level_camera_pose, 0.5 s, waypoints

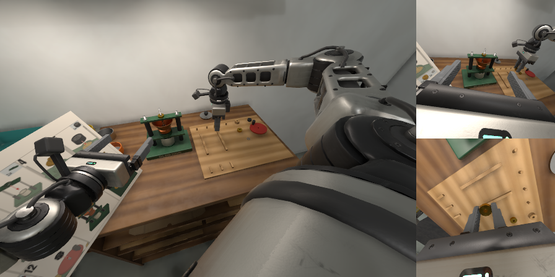R 38 385 478, 0 100 0, -1 0 100, 26. L -208 261 260, 10 17 98, 99 0 -10, 106. Base. Head -44 44. Camera 502, 0 69 72, 100 0 0
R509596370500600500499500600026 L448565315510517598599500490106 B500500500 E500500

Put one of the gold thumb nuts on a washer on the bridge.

R484579371500600500459500591000
